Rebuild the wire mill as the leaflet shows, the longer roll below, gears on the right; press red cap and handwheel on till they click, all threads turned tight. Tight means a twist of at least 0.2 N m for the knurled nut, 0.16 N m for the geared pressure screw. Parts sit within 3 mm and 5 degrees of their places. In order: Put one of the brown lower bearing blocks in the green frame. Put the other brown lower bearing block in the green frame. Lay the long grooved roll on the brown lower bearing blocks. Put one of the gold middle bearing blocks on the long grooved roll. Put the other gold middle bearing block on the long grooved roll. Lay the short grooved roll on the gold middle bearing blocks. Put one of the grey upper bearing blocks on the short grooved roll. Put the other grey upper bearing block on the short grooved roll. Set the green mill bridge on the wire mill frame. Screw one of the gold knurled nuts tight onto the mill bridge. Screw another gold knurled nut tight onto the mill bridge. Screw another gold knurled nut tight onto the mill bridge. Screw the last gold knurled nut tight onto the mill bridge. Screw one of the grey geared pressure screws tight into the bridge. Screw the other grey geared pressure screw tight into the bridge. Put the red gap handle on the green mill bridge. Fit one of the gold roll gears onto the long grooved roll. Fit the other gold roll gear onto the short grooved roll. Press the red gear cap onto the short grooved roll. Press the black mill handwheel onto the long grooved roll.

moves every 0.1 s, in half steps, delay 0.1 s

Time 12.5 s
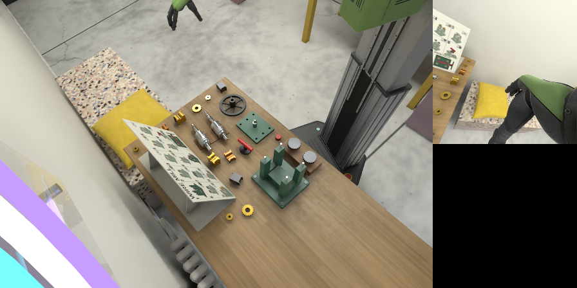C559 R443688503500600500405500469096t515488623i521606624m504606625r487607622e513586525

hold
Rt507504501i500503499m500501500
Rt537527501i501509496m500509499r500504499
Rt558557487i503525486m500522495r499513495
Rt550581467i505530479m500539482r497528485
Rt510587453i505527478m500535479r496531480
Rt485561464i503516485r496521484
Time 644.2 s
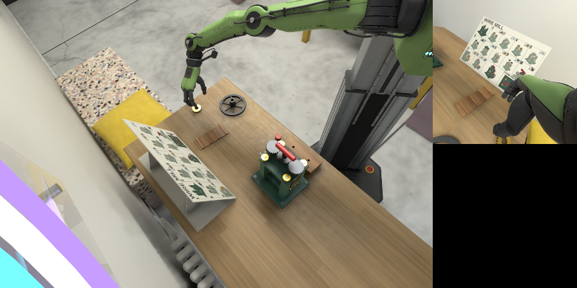C559 R449731440513599489444498417059t515510624i524584625m506583625r490540566e514652447

R471488545517498520500
R487494521
hold
R500500500501500502500
hold
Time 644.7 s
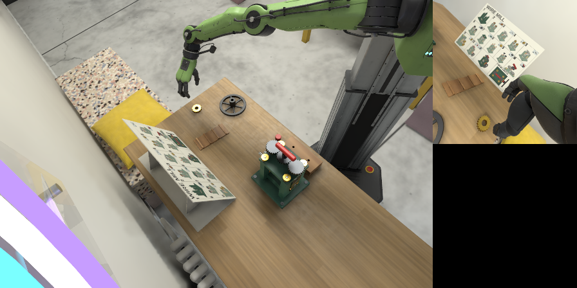C559 R443728449500600500445500416059t515510624i524584625m506583625r490540566e514651447

R502500499500500500500
R502500499
hold
R500504500
R500516500e500516500
R500532500e500534500
R500546500e500544500
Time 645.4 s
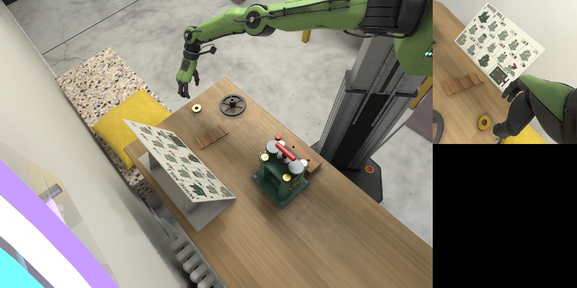C559 R443731449500600500445500416059t515510624i524584625m506583625r490540566e514655447

R499554498e501546502
R500556500e501548502
R498550501e501546502
R498544501e500544500
R498538501e499542498
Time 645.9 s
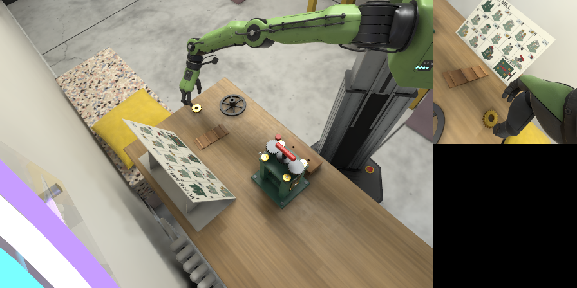C559 R443744449500600500445500417059t515510624i524584625m506583625r490540566e514665447

R498528501e497536499
hold
R502502499
hold
hold
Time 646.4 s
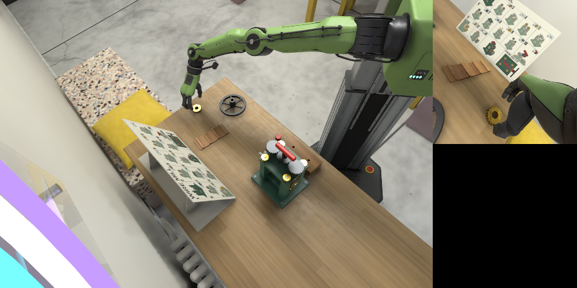C559 R442750449500600500445500416059t515510624i524584625m506583625r490540566e514672447

hold
R499516498500506500500t500504500i500496500m500497500
R501532497500514500500t500507500i499497500m500498500r500500499
R502544499500522500500t500503500i500497500m500497500r500501500
R502546499500524500500t500507500i499497500m500497500r500500499
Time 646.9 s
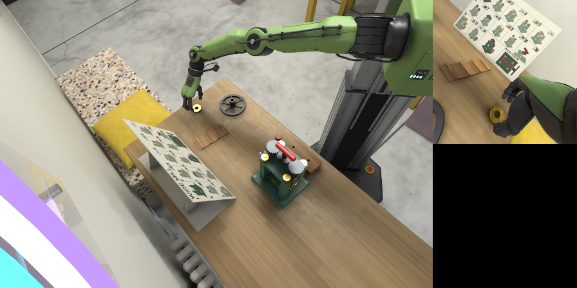C559 R443753449500600500441500419054t515513624i524581625m506582625r490540566e514673448

R500536500500520500500t500499500i500499500m500499500r500500501
R500522500500514500500
R500512500
hold
hold
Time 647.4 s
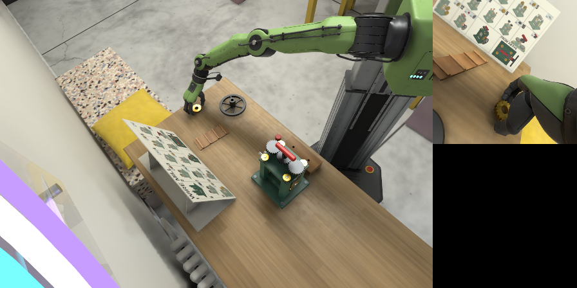C559 R443761448500600500429500429051t515514624i524580625m506580625r490540566e516675449

Rt500504500i500496500m500496500
Rt500511500i500488500m500488500
Rt500512500
R500502500t500511500i500490500m500490500
Rt500500499i500499500m501500500
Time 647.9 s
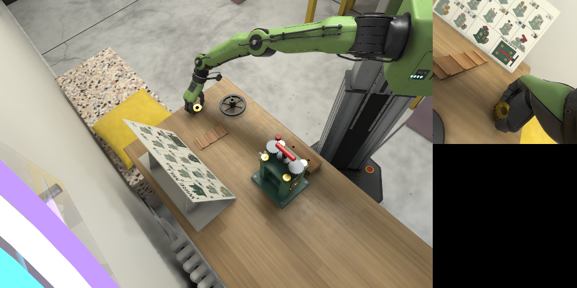C559 R443761449500600500429500429036t515520625i524570626m506571626r490540566e516675449

Rt500508498i499497499m500497498r500500498
Rt501516496i499494498m500494497r500500497
Rt502522495i499492498m499491497r500500497
Rt502520496r500500497
Rt501520496i499490498m500490498r500500497
Rm500490497r500500497
